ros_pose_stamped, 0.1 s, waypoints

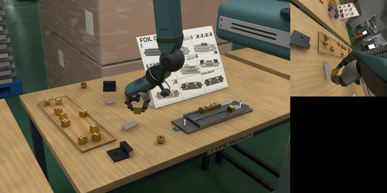R 457 196 941, 21 -19 -96, 68 73 0, 11, tips 15 29 124, 15 65 125, 7 44 66. Base. Camera -369 705 1450, 76 -49 -43, -54 -84 1
pose: {position: {x: 0.4574, y: 0.1958, z: 0.9406}, orientation: {x: 0.363, y: 0.920, z: -0.051, w: 0.134}}
gripper: {position: 0.0113}
thumb: {thumb_x: 0.0155, thumb_y: 0.0286, thumb_z: 0.1243}
index: {index_x: 0.0152, index_y: 0.0654, index_z: 0.1254}
middle: {middle_x: 0.0068, middle_y: 0.0445, middle_z: 0.0665}
base: {forward: 0.0000, left: 0.0000, turn_left: 0.000}

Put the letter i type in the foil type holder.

pose: {position: {x: 0.4316, y: 0.0816, z: 0.9406}, orientation: {x: 0.476, y: 0.868, z: -0.066, w: 0.125}}
gripper: {position: 0.0000}
thumb: {thumb_x: 0.0160, thumb_y: 0.0330, thumb_z: 0.1234}
index: {index_x: 0.0163, index_y: 0.0612, index_z: 0.1244}
middle: {middle_x: 0.0067, middle_y: 0.0434, middle_z: 0.0677}
base: {forward: -0.0001, left: 0.0000, turn_left: 0.000}
